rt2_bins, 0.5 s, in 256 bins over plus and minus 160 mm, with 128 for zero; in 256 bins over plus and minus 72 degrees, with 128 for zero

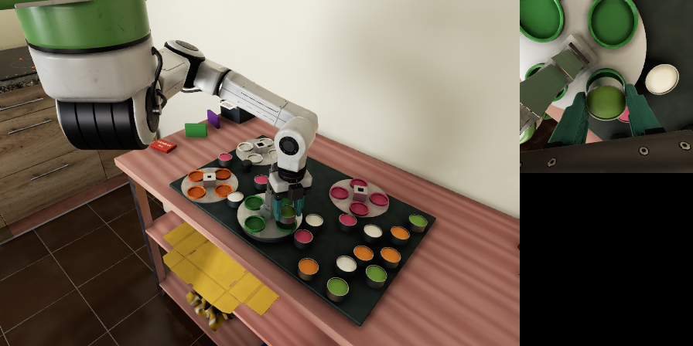R 684 -61 84, 0 0 -100, 88 -47 0, 47. Base. Camera 165 -450 684, 58 55 -59, 70 -71 2

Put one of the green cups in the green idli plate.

0 128 128 111 128 129 128 145 128 128 128
